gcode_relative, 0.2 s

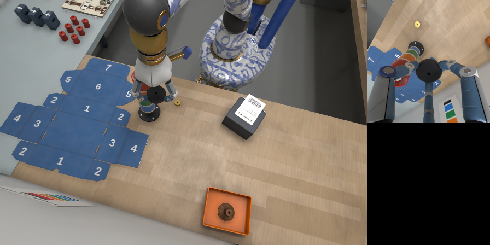R 560 -76 244, 0 -1 -100, 89 46 0, 50, tips 0 -32 146, 28 16 146, -29 17 146. Base. Camera 797 107 718, -37 -14 -92, -46 88 5

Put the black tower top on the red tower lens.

G91 G1 X-0.8 Y-26.6 Z35.4 A-0.3 B0.0 C4.7 S35.0
M100 (middle) -1.0 -0.9 0.5
